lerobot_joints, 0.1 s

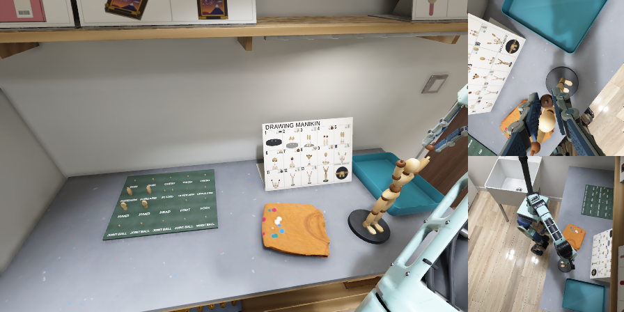R joints 50 44 13 39 3 94 -8, 512 -408 1157, 18 12 -98, -53 -82 -20, 20. Torso joints 344. Base. Head 3 39. Camera 6 139 1492, 78 4 -63, 5 -100 0
{"j1.pos": 50.3, "j2.pos": 44.5, "j3.pos": 12.9, "j4.pos": 38.9, "j5.pos": 3.0, "j6.pos": 94.2, "j7.pos": -7.8, "grip.pos": 14, "t1.pos": 344.4, "forward.pos": 0.0, "left.pos": 0.0, "turn_left.pos": 0.0, "pan.pos": 2.9, "tilt.pos": 38.9}

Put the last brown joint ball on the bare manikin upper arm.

{"j1.pos": 50.2, "j2.pos": 44.1, "j3.pos": 12.8, "j4.pos": 39.4, "j5.pos": 2.9, "j6.pos": 93.8, "j7.pos": -7.7, "grip.pos": 0, "t1.pos": 344.4, "forward.pos": -0.2, "left.pos": -0.1, "turn_left.pos": 0.0, "pan.pos": 3.0, "tilt.pos": 39.0}
